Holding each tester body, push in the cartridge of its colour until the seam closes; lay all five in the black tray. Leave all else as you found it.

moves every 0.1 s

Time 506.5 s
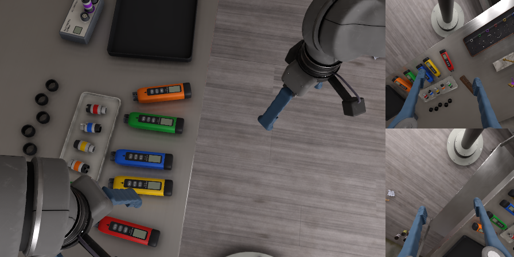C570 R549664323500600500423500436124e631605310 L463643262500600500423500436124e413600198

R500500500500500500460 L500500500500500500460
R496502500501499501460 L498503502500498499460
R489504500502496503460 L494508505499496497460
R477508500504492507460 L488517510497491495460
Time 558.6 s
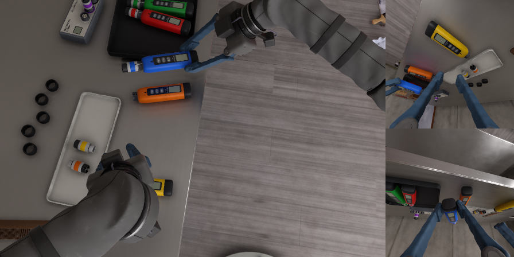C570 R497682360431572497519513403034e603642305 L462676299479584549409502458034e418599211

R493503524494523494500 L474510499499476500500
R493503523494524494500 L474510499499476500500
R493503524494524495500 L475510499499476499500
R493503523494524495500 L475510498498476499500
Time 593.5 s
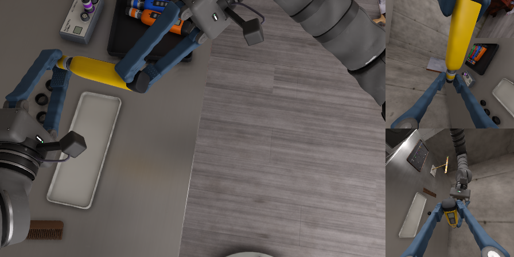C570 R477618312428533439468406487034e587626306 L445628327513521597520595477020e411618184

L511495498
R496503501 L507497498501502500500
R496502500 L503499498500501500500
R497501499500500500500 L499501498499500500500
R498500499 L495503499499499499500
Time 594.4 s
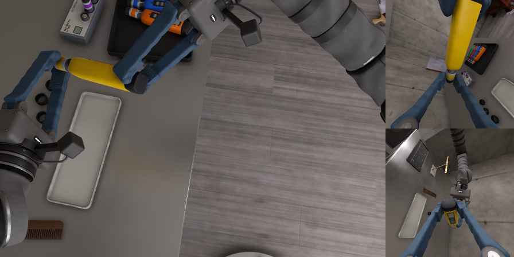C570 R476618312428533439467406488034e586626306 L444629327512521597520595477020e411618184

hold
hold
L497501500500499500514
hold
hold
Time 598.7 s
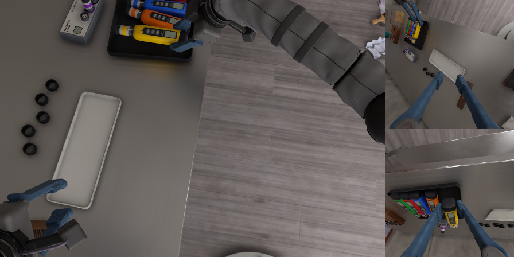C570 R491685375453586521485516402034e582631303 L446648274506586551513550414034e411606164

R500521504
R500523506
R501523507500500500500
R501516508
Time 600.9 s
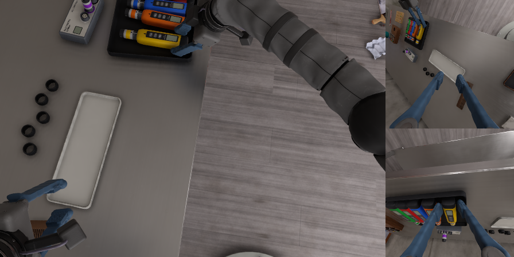C570 R492692378453586521485516402040e576631300 L446648274506586551513550414034e411606164

R507460497
R510450495
R513444494
R515440494
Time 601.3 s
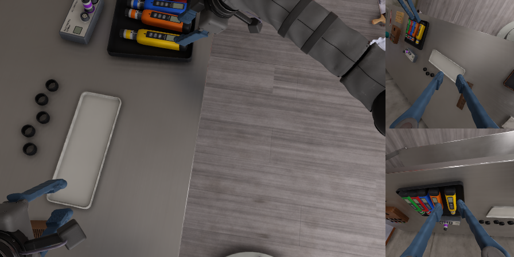C570 R495677377453586522485516403040e585628305 L446648274506586551513550414034e411606164

R514445494
R511455495
R507471496
hold
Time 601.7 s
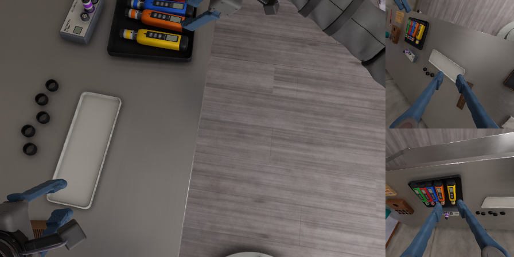C570 R499661375453585522485516402040e591622308 L446648274506586551513550414034e411606164

R501495499
hold
hold
hold
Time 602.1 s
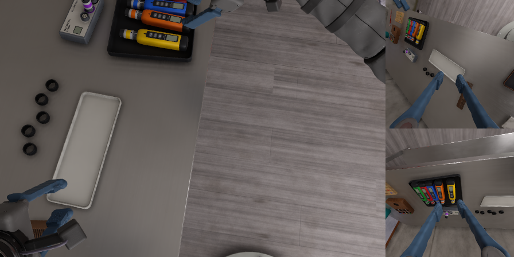C570 R499660375453586521485516402040e591622308 L446648274506586551513550414034e411606164

hold
hold
hold
hold
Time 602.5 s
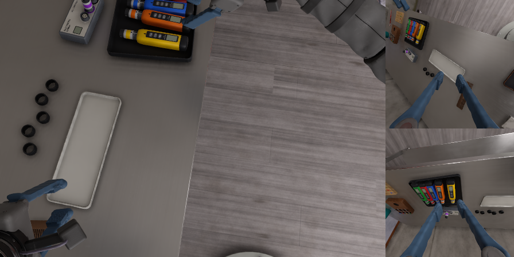C570 R499660375453586521485516402040e591622308 L446648274506586551513550414034e411606164

hold
hold
hold
hold
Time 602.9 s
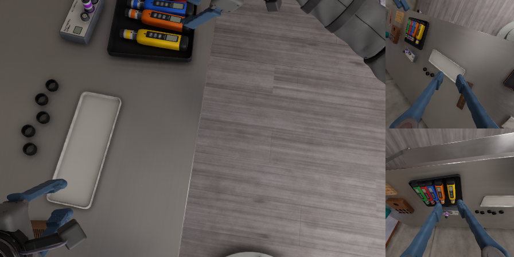C570 R499660375453586521485516402040e591622308 L446648274506586551513550414034e411606164

done
